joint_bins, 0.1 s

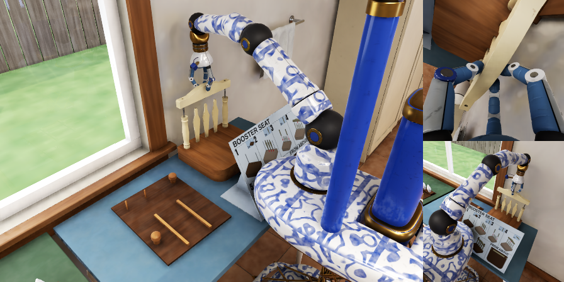R joints 7 50 -7 49 5 84 -10, 646 -111 302, -4 -1 -100, 100 -6 -4, 23, tips 0 -25 147, 14 9 144, -13 9 145. Torso joints 576. Base. Camera -248 779 867, 58 -60 -55, -73 -68 -3

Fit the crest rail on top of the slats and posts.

128 128 128 129 128 127 128 13 128 128 128 128 128 128 128 128 128 128 128 128 128
